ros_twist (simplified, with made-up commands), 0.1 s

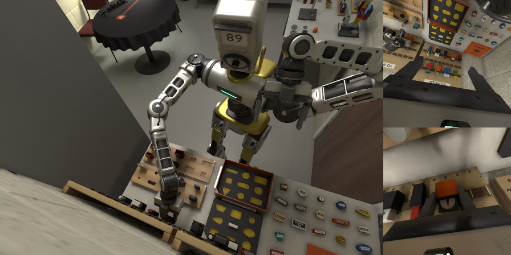R 624 52 100, 48 16 -86, -31 95 0, 50. L 197 227 467, 49 21 -85, -40 92 0, 110. Base. Camera 565 284 969, -33 -43 -84, -64 76 -13

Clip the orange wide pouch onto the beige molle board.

right_twist: {linear: {x: -0.009, y: -0.003, z: 0.020}, angular: {x: 0.00, y: 0.00, z: 0.00}}
right_gripper: {position: 0.064}
left_twist: {linear: {x: 0.000, y: 0.000, z: 0.000}, angular: {x: 0.00, y: 0.00, z: 0.00}}
left_gripper: {position: 0.110}
cmd_vel: {linear: {x: 0.000, y: 0.000}, angular: {z: 0.00}}
